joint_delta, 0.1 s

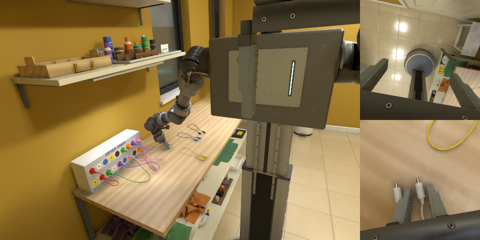R joints -28 27 100 40 -26 -86 150, -211 -663 15, -30 32 -90, 73 68 0, 27. L joints 138 -1 -133 65 -78 61 143, 574 127 642, 0 0 -100, 0 -100 0, 110. Torso joints 931. Base. Camera 792 119 717, -77 -51 -38, -52 85 -8

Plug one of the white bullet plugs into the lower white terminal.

R500497503505499500500499 B500500500
